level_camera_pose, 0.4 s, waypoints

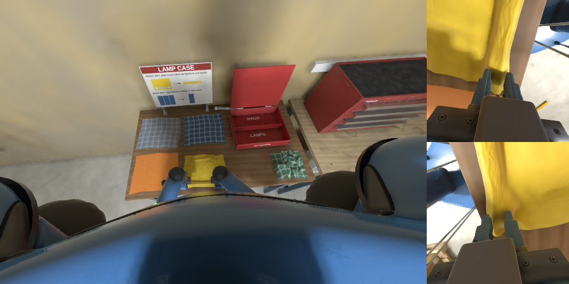R 31 881 170, 0 100 0, -3 0 100, 24. L -169 883 166, 0 100 0, 4 0 -100, 24. Base. Head -6 63. Camera 920, 0 89 46, 100 0 0
R508720292500600500497500600024 L458721291500600500504500400024 B500500500 E500500

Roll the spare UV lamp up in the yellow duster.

R508720292500600500497500600036 L458720291500600500504500400036
